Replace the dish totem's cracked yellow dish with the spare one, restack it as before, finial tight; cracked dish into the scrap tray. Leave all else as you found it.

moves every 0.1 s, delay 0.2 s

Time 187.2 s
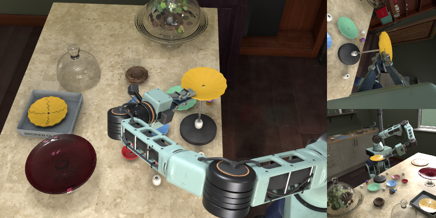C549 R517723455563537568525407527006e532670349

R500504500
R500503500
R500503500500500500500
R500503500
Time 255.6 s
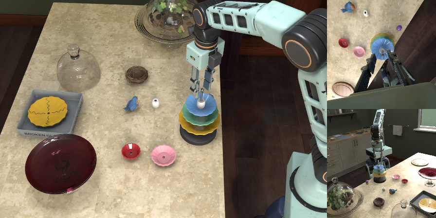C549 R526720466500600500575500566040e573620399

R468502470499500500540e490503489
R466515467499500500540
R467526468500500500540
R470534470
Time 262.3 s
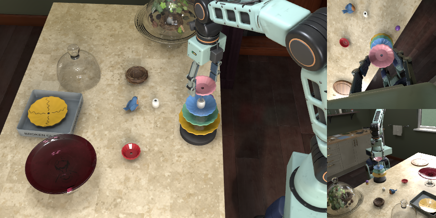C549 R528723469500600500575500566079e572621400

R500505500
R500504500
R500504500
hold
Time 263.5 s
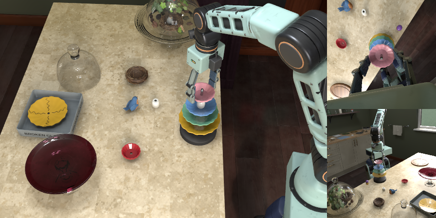C549 R528733469500600500575500566079e567623401

R500505500
hold
hold
R500500500500500500516
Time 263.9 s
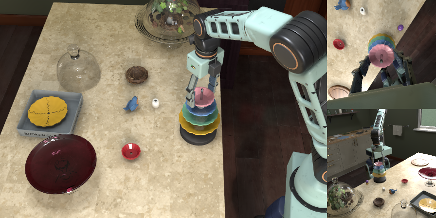C549 R528736469500600500575500566079e565624402

hold
hold
hold
R500499500
R500491500500499500500
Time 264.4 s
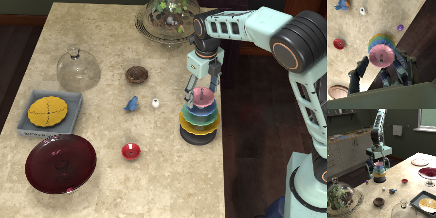C549 R528736469500600500575500566095e565624402

R499483500500498500500
R496482503500494500500
R492486506500490500500
R484496512500489499500
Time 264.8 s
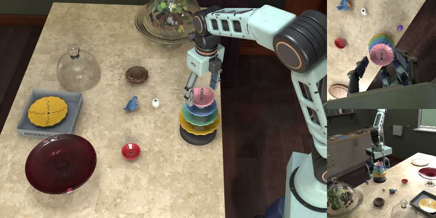C549 R528731469500600500573500568095e568623401

R478507517500488499460
R470516522500485500460
R465520526500484501460
R464522528500483501462
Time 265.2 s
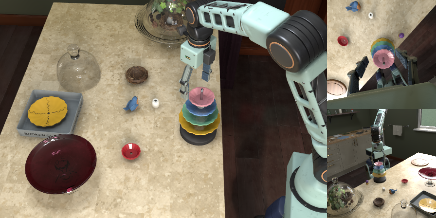C549 R518732476501600500557500582083e559628407

R463523528500483500500
R463523527501483501500
R465524526501483501500
R470528523501482501500e480533523
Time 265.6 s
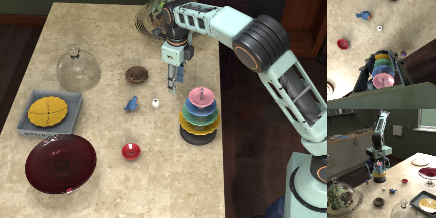C549 R504741487501600499537500593045e546642420

R475533518501482501500e483532520
R483534512501484501500e489525516
R490532507501487501500e493519512
R495525504501490501500e495512507
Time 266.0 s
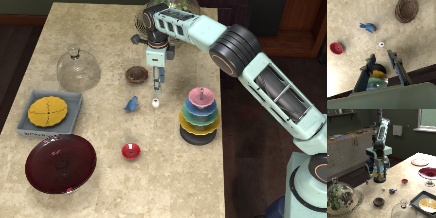C549 R492754496501600500511500599045e538656429

R498517501500493501500e497507503
R500508500e499502501
hold
R500500500
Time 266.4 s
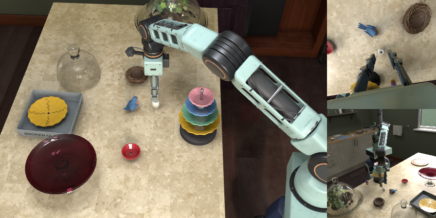C549 R490764497500600500497500600045e537660431

hold
R500501500
R500506500
R500512500
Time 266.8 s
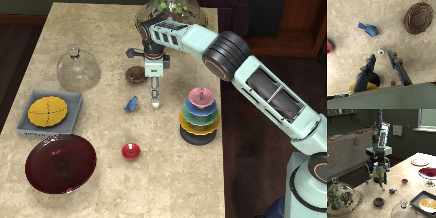C549 R490764497500600500497500600045e537660431

R500518500
R500521500
R500518500
R500511500
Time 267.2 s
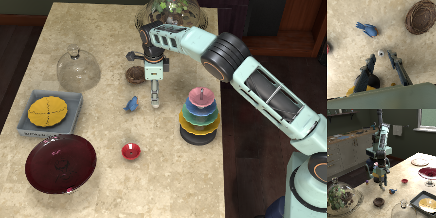C549 R490771497500600500497500600045e536664433

R500505500
hold
hold
R500500499500500500476
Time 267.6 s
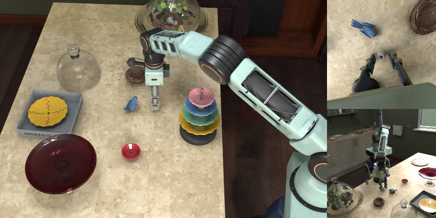C549 R490774497500600500498500600045e535665433

hold
hold
hold
hold
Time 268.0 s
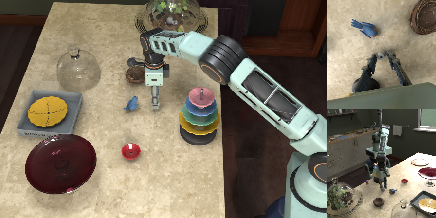C549 R490774497500600500498500600027e535665433

hold
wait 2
R500492500500501500500
R500484500500503500500
R502473499500507500500
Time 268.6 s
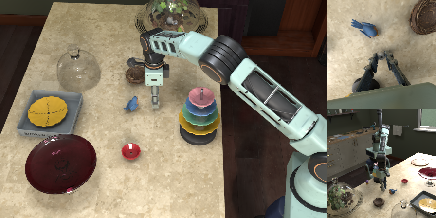C549 R490774497500600500498500600026e535664433

R505465497500511500500
R509457494500514500500
R514454490500515500500
R519456486500516499500
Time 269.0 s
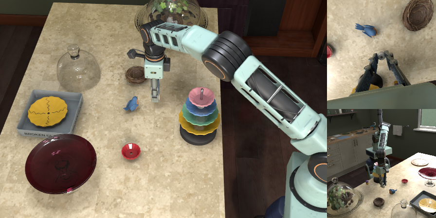C549 R492758496499600500513500599026e539655429

R523459482499516499500
R527463479499516499500e518470473
R530466478500515499500
R532468476500515499500
